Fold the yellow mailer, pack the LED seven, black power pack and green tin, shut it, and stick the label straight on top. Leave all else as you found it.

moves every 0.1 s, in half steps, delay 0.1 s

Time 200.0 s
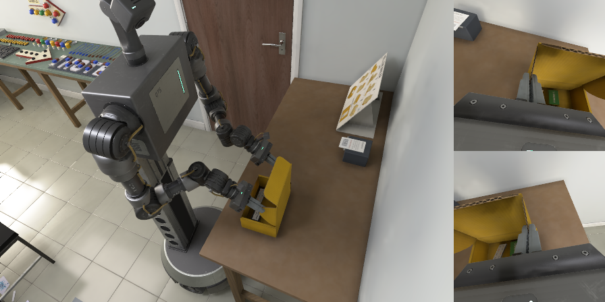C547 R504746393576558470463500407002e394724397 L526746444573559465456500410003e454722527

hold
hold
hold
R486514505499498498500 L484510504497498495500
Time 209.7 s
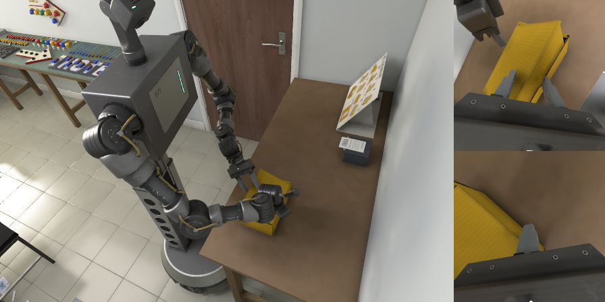C547 R526774402528595514546500411000e446710367 L494766430538574445415552510054e469716537

L496544501
L498532501
L498522501
hold
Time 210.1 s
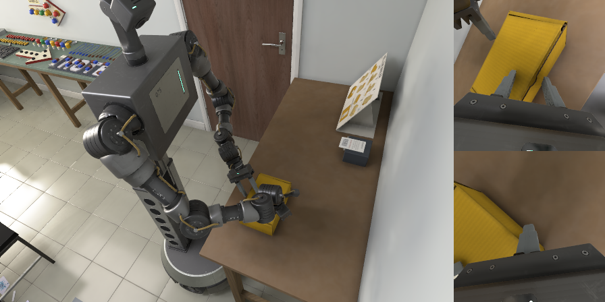C547 R526774402528595514546500411000e446710367 L493774430538574445415552510054e467717536

hold
hold
R500458494 L501458511e516490517
R497418487502500499500 L510420523500500500480
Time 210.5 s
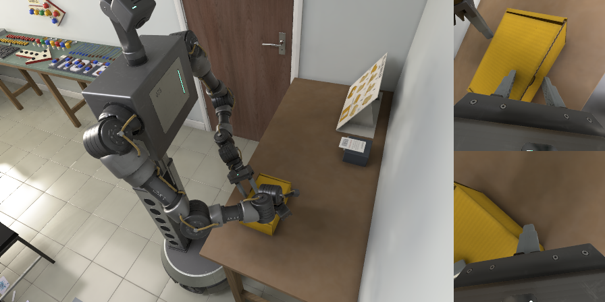C547 R526774402527595514546500411000e446710367 L492774430538574445415552510054e468717537

R479402484505504489500 L541412542500500492500
R456416486510506480500 L567438557500500484500
R433428486512510472500e410534464 L590460567499500479500
R425432488513510466500e393522428 L595472569500500477500
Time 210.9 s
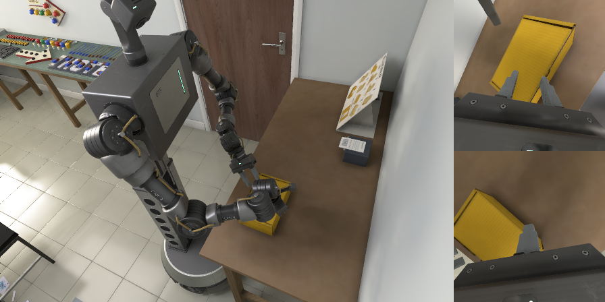C547 R521757399537591517544499410000e437714366 L501760439543572445418557510034e474710547

R418436490515510467500e378512405 L600476568502500478500
R419438495518508465500e360510425 L600478568502500478500
R418436497518508465500e342514462 L600478568499500479500
R422438498515508467500 L599478570499498479500
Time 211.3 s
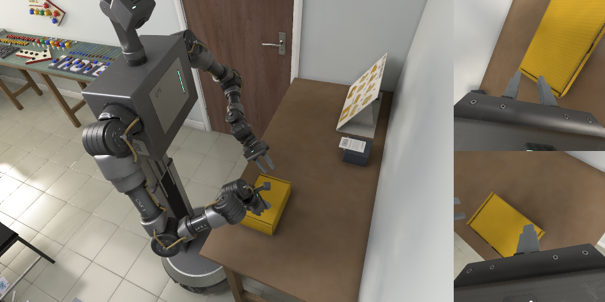C547 R508746397555581521538499407000e419716354 L518756451552566445426567511034e479704556

R447456498510506478500 L597478571499498479500
R478478498505504489500 L597478571502500478500
L601480571502500478500
L602482569502500478500
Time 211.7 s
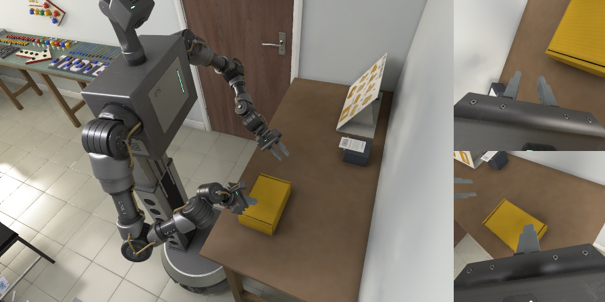C547 R497737397568570524533500406000e397718354 L539751466562557446438578511034e484693566

L600480568499500479500e518464526
L597478569499500479500e519466522
L595476569501500480500e519470515
L595478569502498478500e514476510
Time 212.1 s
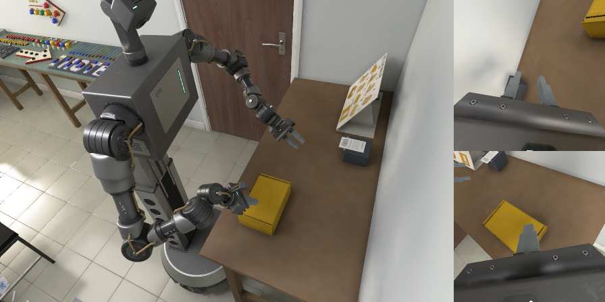C547 R497737397568570524533500406000e397718354 L559747480569547446450586511034e487686570

L598478568502498478500
L599478570500500477500
L599476570499500479500
L597478569501500480500
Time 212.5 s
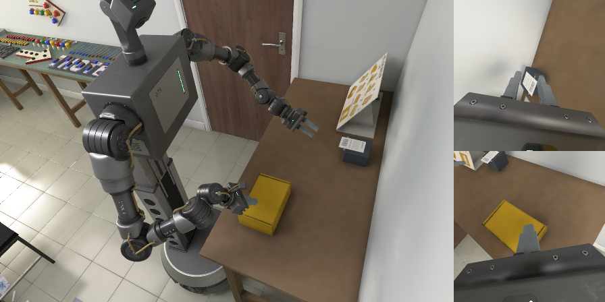C547 R497737396568570524533500406000e397718354 L578743493576537446463592511034e490683571

L596478567501498480500
L591480564501498480500
L559486543500498485500
L524494517
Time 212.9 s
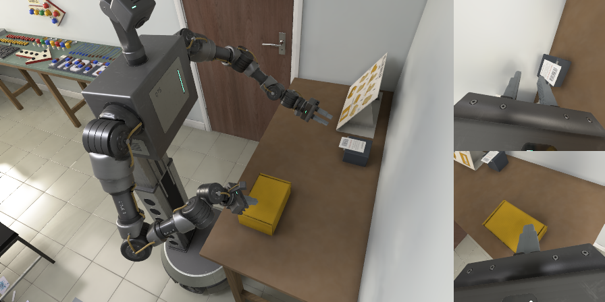C547 R497737397568570524533500406000e397718354 L594739505580528447475596512034e494684567

hold
hold
R498500499 L498500499
R500504500e499504498 L500506500
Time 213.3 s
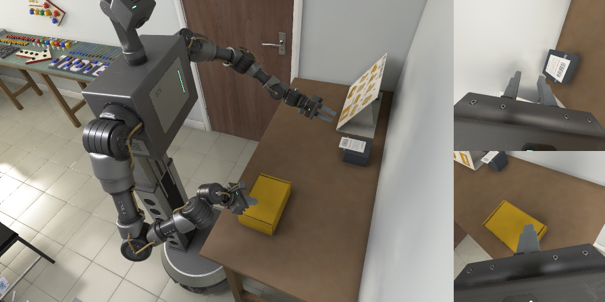C547 R497737397568570524533500406000e397718354 L597738507581525447477597511034e494684566

R500516500e499516498 L500516500e504512501
R500532500e500532500 L500532500e503528503
R500548500e494546507 L500546500e501544498
R500556500e489550511 L500558500e499552496
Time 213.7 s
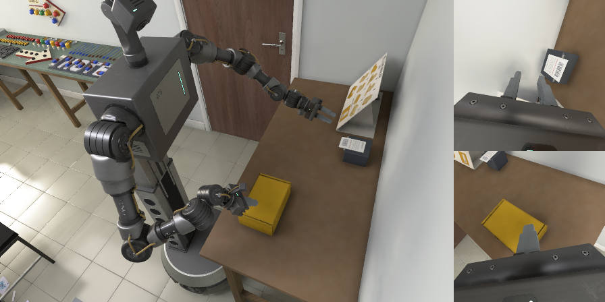C547 R497740396568570524533500406000e396721354 L597741507581525447477597511034e495686566

R500556500e489550510 L498556499e499552496
R500550500e495548503 L500550500e501548498
R500546500e500546500 L500544500e499546502
R500544500e501546498 L500544500e499544502
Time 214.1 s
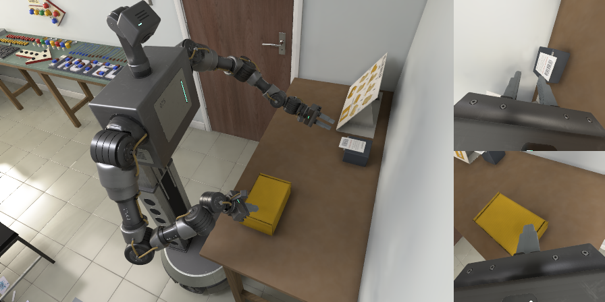C547 R497752397568570524534500406000e395733355 L597753507581525447477597511034e495699565

R500542500e503544497 L500542500e499544504
R500534500e509542488 L500534500e500538508
R500520500e512528487 L500518500e500524508
Re508512492
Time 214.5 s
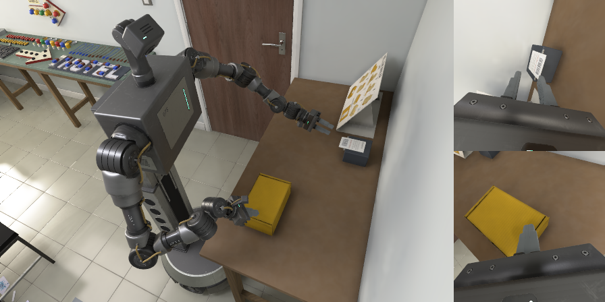C547 R497759397568570524533500406000e396740354 L597761507581525447477597511034e495706566

hold
R498500499
hold
hold
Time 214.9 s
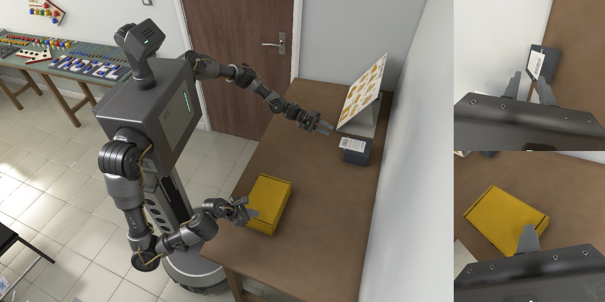C547 R497760397568570524533500406000e397741354 L597761507581525447477597511034e495706566

L526528486
L551552472
L569558460
L570546461502500501500
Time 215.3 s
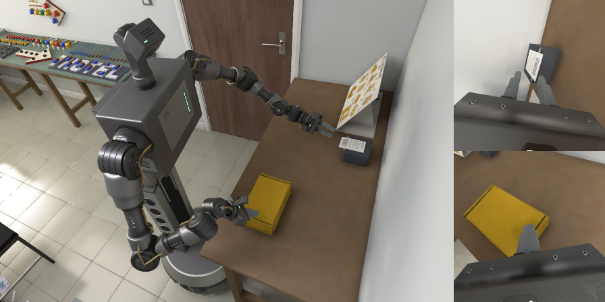C547 R497759397568570524533500406000e397740354 L603767504581525447477597511034e500712553

L556528469
L536514481
L517504492
hold
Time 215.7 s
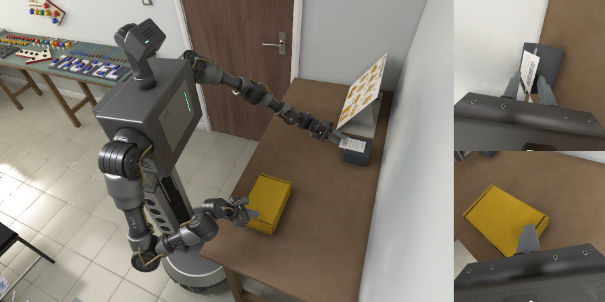C547 R497760396568570524533500406000e397740354 L613772498581526447477597512034e506714538

L502500501
L502500501499500502466
L500500500
L500500500500500500500
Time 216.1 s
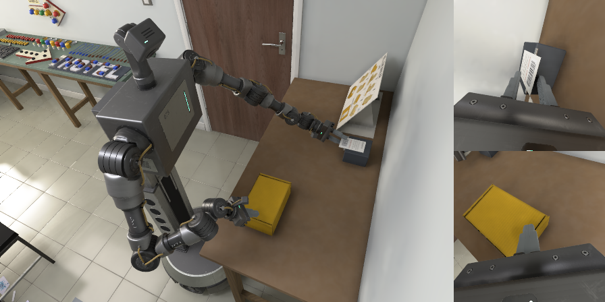C547 R497760397568570524533500406000e397740354 L614772498581526447477597512033e506714538

hold
hold
hold
hold
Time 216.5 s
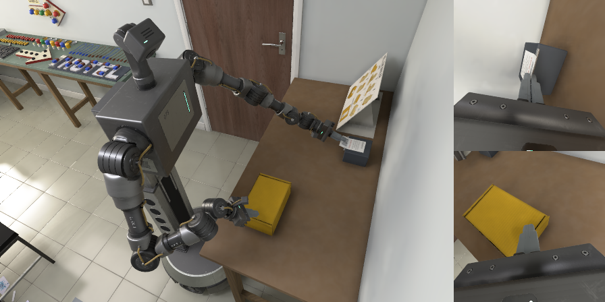C547 R497760396568570524533500406000e397740354 L614772498581525447477597512000e506714538

hold
L493486502
L488466505
L474434512
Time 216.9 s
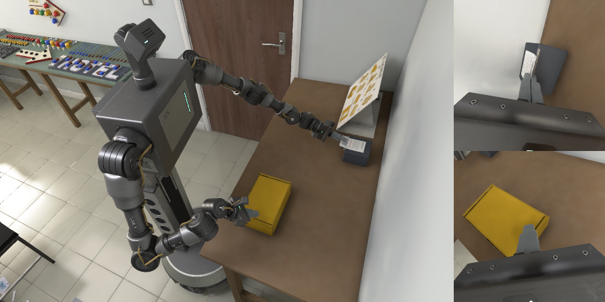C547 R498760396568570524533500406000e397741354 L613769498581526447477597512000e506712543

L457414513
L432422500
L412444481
L400466463
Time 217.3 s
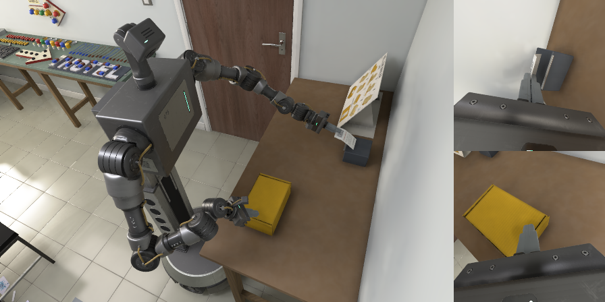C547 R497760397568570524534500406000e397740354 L601756499581526447477596512000e499705563

L396474456
L393480453e464494540
L394482455
L393484457
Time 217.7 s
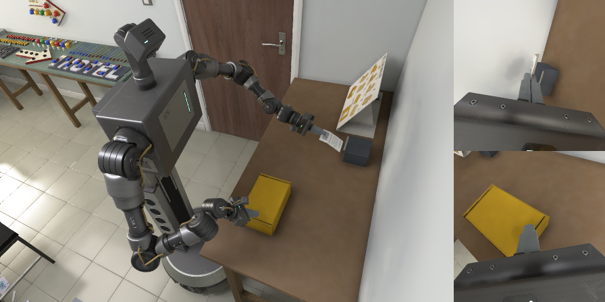C547 R497760397568570524533500406000e397741353 L581751490581526447476596512000e491704572

L396484456
L394482455
L394482455
L394482455
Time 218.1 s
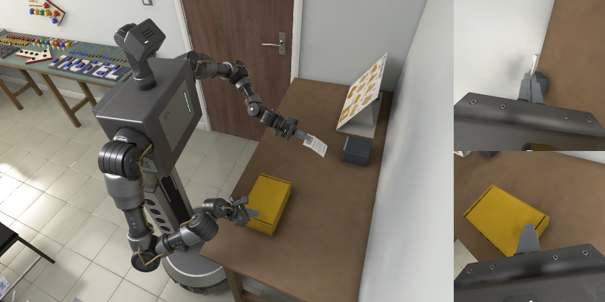C547 R497760397568570524533500406000e397741353 L563748483581526447477596512000e486706574

L394484455500502500500
L395486453
L398490448e458556470
L402498439e453570452
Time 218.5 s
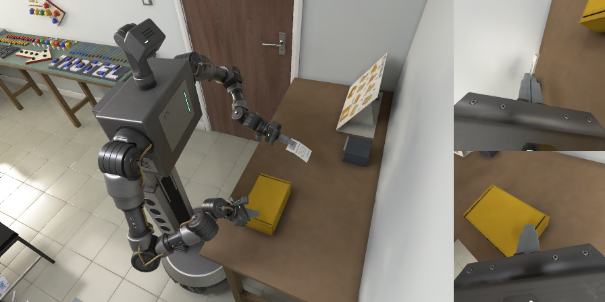C547 R497760397568570524533500406000e397741353 L542745474580527446476596513000e479712573

L409504430e447578436
L418516420
L426522414
L429526411
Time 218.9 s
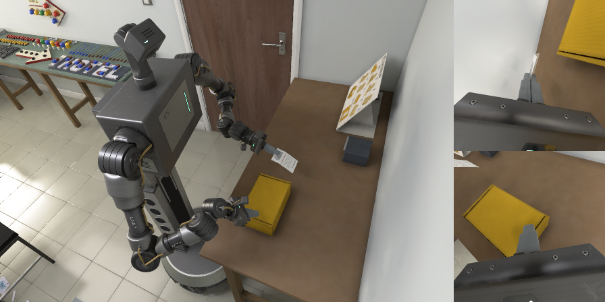C547 R497760397568570524533500406000e397741353 L525747461580527446476596512000e469727562

L431526411
L431526411e440554405
L431528409e443544404
L436526406e445536403
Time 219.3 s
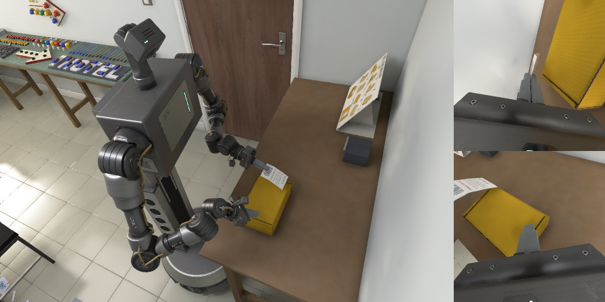C547 R497760397568570524533500406000e397741354 L512752443580526446477596512000e456740544

L442526406e449528406
L457520420
L469514438
L484508467
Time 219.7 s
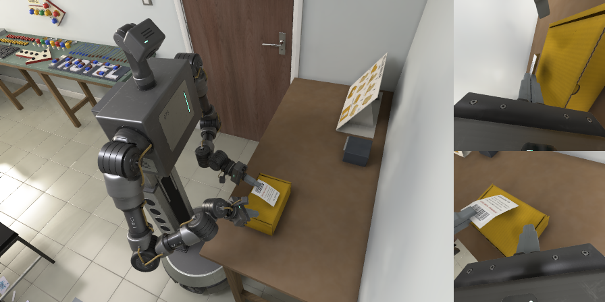C547 R497760396568570524533500406000e397740354 L502756426580526446477596512000e446745526

L493504488
hold
hold
hold
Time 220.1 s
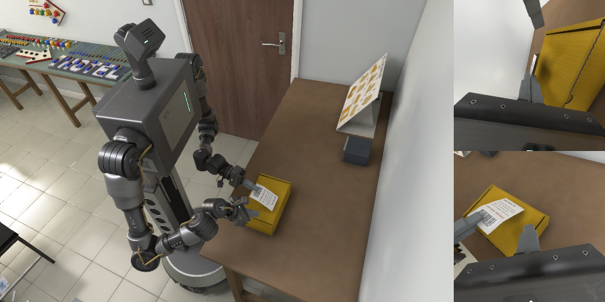C547 R497760397568570524533500406000e397740354 L500757424580526446477596512000e444746521

hold
L502510501
L499520502
L497528503
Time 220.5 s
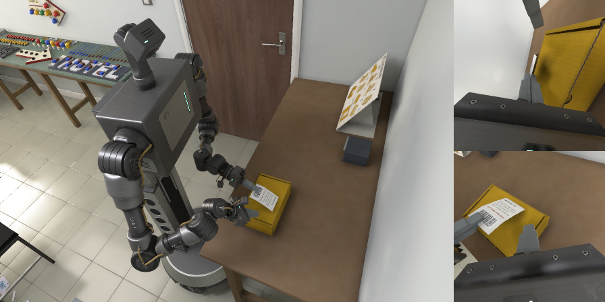C547 R497760396568570524533500406000e397740354 L500759424580526446477596512000e444746522

R505500505 L491528504
R530502527499498502500 L490526506
R560506553499494502500 L490522506
R580508571497494503500 L495522505
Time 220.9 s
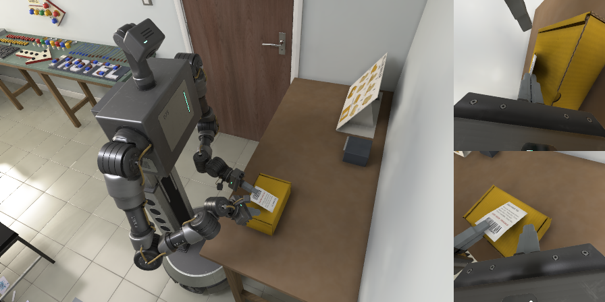C547 R500760399567570525534500406000e399741355 L499763424580526446477596512000e443746522

R582512574497494503500 L497522503
R567530559499496504500 L497518503
R548550538499496502500 L496512501
R524552517 L496506499
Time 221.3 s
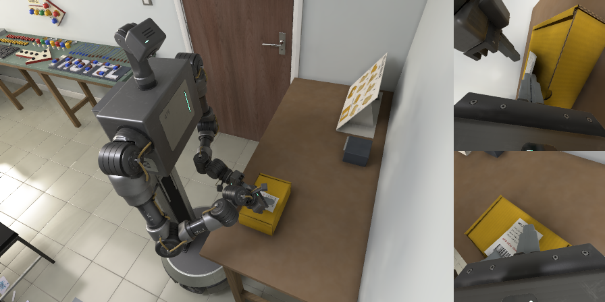C547 R516766413564572527538500408000e415743367 L498767425580526446477596512000e442746523

R510536503 L498500499500500500514
R503520497 L498492501
L490486506
L459484522
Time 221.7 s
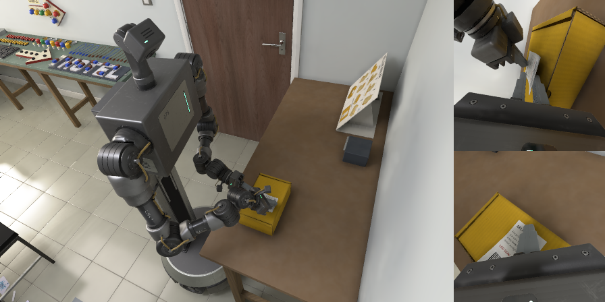C547 R517770414565571527539500408000e414743367 L497766425580526446477596512014e442746523

L431486540500500500518e457496536
L433502550
L460520549500500500516
L509530527
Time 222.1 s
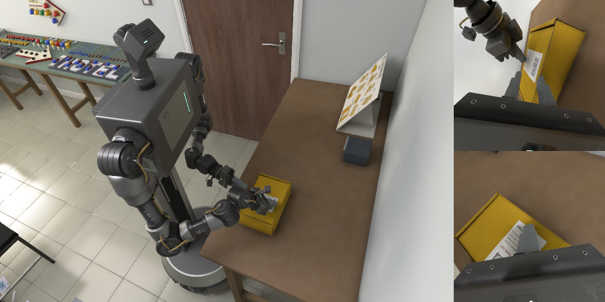C547 R517770414565571527539500408000e414744367 L486766433580527446477596513039e436745529

R496508499 L541528501
R481508507 L542516489
R460508518 L519508491500500500500
R443508528
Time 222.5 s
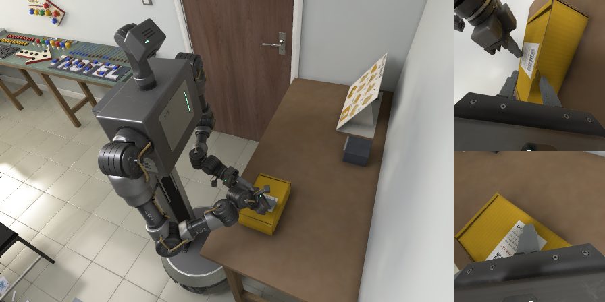C547 R515770415565571527538499408000e412744367 L492770434580527446476596513044e439745531

R433510534
R435510534
R438510531
R440510532
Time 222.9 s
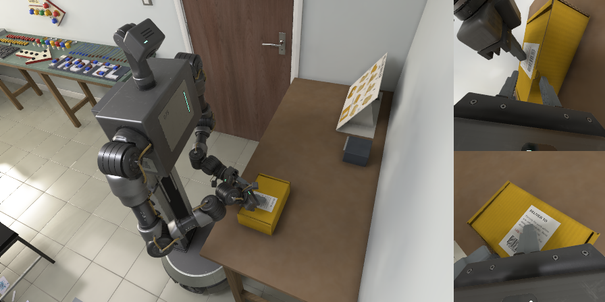C547 R505770420566571526538499408000e404745368 L491770434580526446477596512044e439745531

R442510530
R459510522
R478504513
R490484506
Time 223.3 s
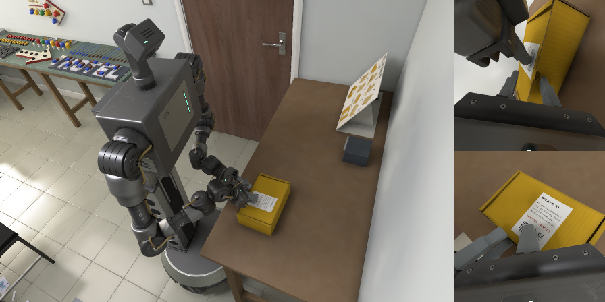C547 R497771424565571526538499408000e396745369 L491770434580526446477596513044e439745531

R495464503
R498464499
R498482499
hold
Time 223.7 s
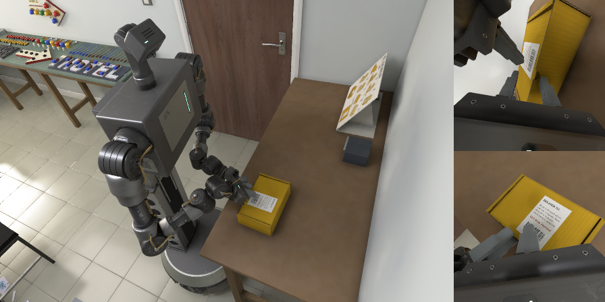C547 R496765424564572527538500408000e397745369 L492770433580526446477596512044e439745531

hold
hold
R488480476504500493540 L495478528500500500506
R476460452507502483540e456482439 L491458556
R467450431508502479540e447470411 L493446575
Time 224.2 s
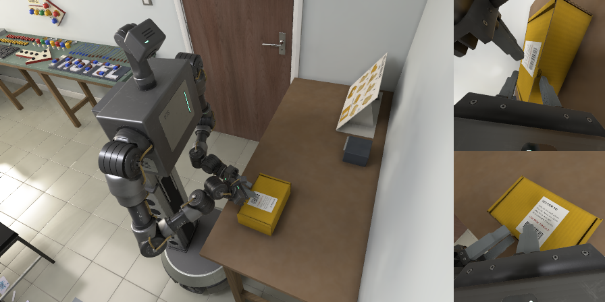C547 R494762420568568528538500408007e393744365 L491766438580526446476596512050e438744536

R470454426508500479540e452462402 L498450576
R478462420507500481528e459456398 L512458578
R485468417507500483500e463448399 L524464581
R489472416506500485500 L532468581
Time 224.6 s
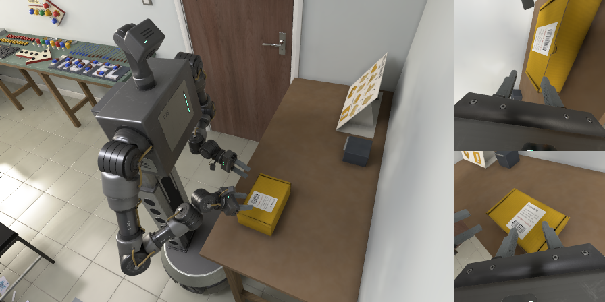C547 R489754405576558530538499407050e385736345 L492758453580527446477596513050e441738551

R490472414506500485500 L532472581
R488472414506502485500 L532472583e539450579
R486474420506502485500 L529474578
R492482446505500491500 L520482551
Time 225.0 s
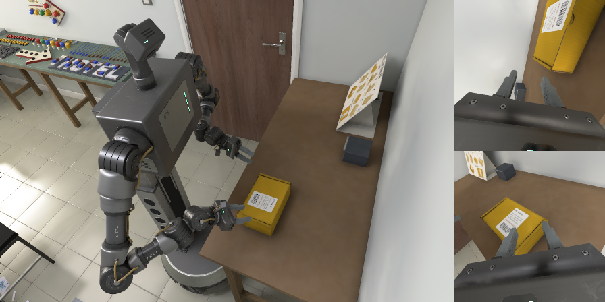C547 R487749391581550532537500407050e379726332 L498753467580526446477596513050e446731563

L509492521
hold
L502500501
hold
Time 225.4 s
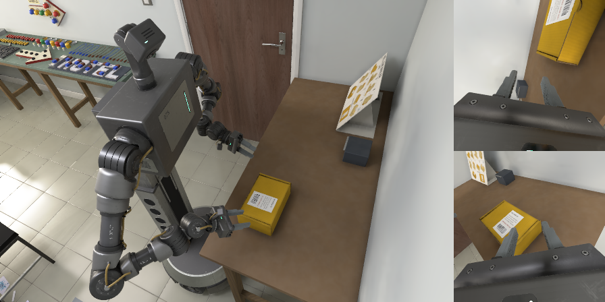C547 R486748386582547533537500407050e376721326 L500751472580526446477596512050e449727569

hold
hold
hold
hold
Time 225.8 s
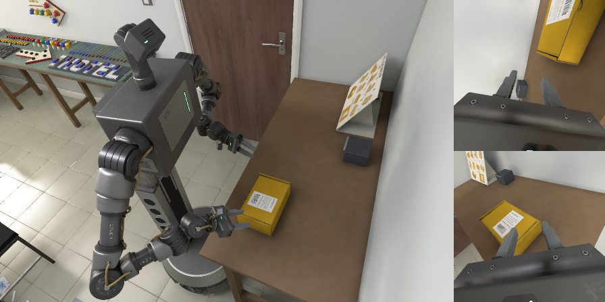C547 R486748386582547533537500407050e376721327 L500751472580526446477596512050e449727569

hold
hold
hold
hold
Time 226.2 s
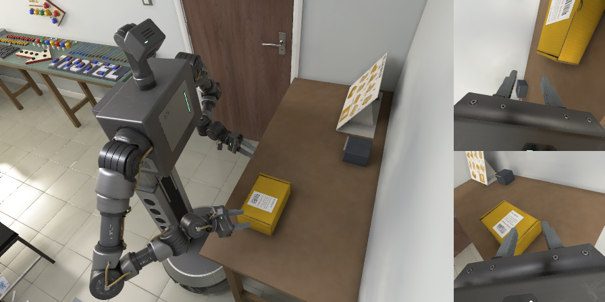C547 R486748386582547533537500407050e376721327 L500751472580526446477596512050e449727569

done
